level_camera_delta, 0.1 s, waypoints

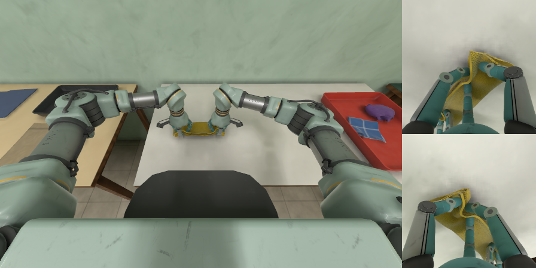R 91 568 418, 0 100 1, -86 0 -51, 20, tips 0 -25 145, -2 0 144, -22 15 145. L -101 567 414, 1 100 1, -87 0 49, 27, tips 0 30 145, 3 -2 146, -25 -18 146. Base. Head 0 54. Camera 588, 0 81 58, 100 0 0

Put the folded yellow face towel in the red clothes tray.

R502506499498500500497t500503499i493495496m507494498 L499506501498499500491t500493498i489507492m509509497 B500501500 E503496
